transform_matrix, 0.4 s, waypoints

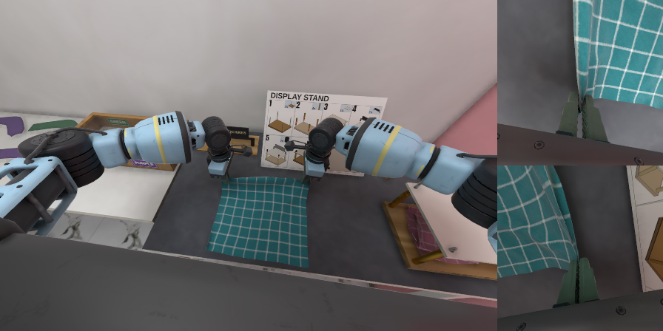R 536 -135 871, -1 4 -100, 100 -3 -1, 2. L 506 143 867, -1 -5 -100, -100 6 0, 8. Base. Head 8 50. Camera 145 11 1388, 64 9 -77, 14 -99 0
right matrix: 0.035 0.999 -0.012 0.536 0.999 -0.035 0.039 -0.135 0.038 -0.013 -0.999 0.871; gripper: 0.002
left matrix: -0.062 -0.998 -0.008 0.506 -0.997 0.062 -0.045 0.143 0.045 0.005 -0.999 0.867; gripper: 0.008
base: 0.000 0.000 0.000
head: 0.139 0.872

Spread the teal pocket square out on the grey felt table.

right matrix: 0.036 0.999 -0.012 0.536 0.999 -0.035 0.038 -0.135 0.038 -0.013 -0.999 0.871; gripper: 0.000
left matrix: -0.062 -0.998 -0.008 0.505 -0.997 0.062 -0.045 0.154 0.045 0.005 -0.999 0.867
head: 0.131 0.854
